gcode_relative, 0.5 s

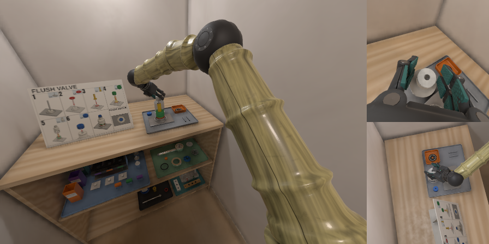R 971 100 140, 64 -38 -67, -51 -86 0, 57. Base. Camera 139 -7 451, 84 -7 -54, -8 -100 0

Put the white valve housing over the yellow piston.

G91 G1 X0.4 Y0.0 Z17.2 A0.0 B0.0 C0.5 S30.2
